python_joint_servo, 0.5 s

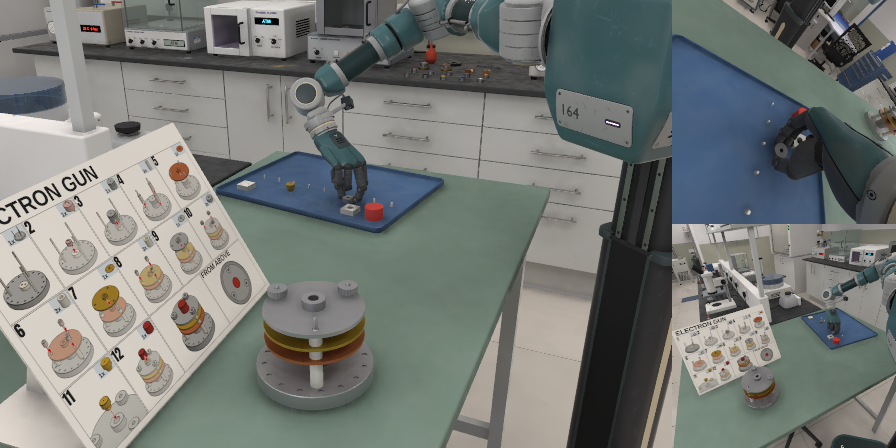R joints 84 102 -115 90 123 -81 -132, 223 -490 22, 0 0 -100, -32 95 0, 20, tips 15 29 125, 24 62 125, 6 66 125, -10 40 66, -22 39 60. Torso joints 749. Base. Camera 805 635 523, -40 -82 -41, -90 44 -1
arm.servo_j([1.458, 1.775, -2.013, 1.574, 2.142, -1.411, -2.308])
arm.gripper.move(0.020)
arm.move_thumb(0.015, 0.029, 0.125)
arm.move_index(0.024, 0.062, 0.125)
arm.move_middle(0.006, 0.066, 0.125)
arm.move_ring(-0.010, 0.040, 0.066)
arm.move_little(-0.022, 0.039, 0.060)
torso.move(0.749)
base.move(0.000, 0.000, 0.000)

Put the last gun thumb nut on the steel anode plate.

arm.gripper.move(0.002)
arm.move_thumb(0.016, 0.040, 0.122)
arm.move_index(0.023, 0.057, 0.124)
arm.move_middle(0.006, 0.061, 0.124)
arm.move_ring(-0.010, 0.040, 0.062)
arm.move_little(-0.020, 0.039, 0.056)
